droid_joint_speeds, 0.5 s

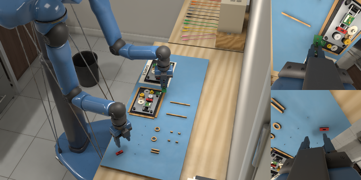R joints 21 -5 116 1 -111 14, 373 -326 74, 1 1 -100, -57 -82 -2, 48. L joints -19 12 101 -1 -112 -57, 476 79 100, 1 1 -100, -97 -24 -1, 13. Torso joints 720. Base. Camera 821 -1246 1400, -26 67 -70, 95 30 -7

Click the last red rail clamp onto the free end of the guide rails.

[0.20, 0.00, -0.14, 0.00, 0.13, 0.05, 0.49, -0.32, -0.22, 0.27, 0.01, -0.06, 1.73, 0.90, 0.000, 0.000, 0.000, 0.000]
